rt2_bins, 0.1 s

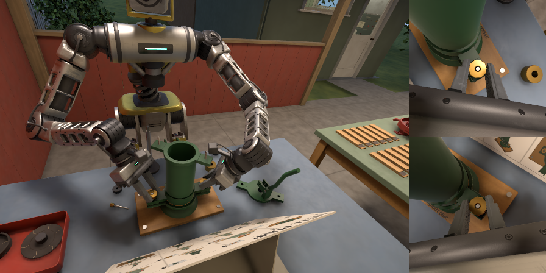R 460 -90 81, 40 41 -82, 72 -70 0, 27. L 464 76 83, -39 -43 -82, -74 67 0, 27. Base. Camera 846 -137 570, -73 36 -58, 37 92 11

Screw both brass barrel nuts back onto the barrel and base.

0 128 128 128 129 127 100 255 128 128 128 128 128 100 255 128 128 128
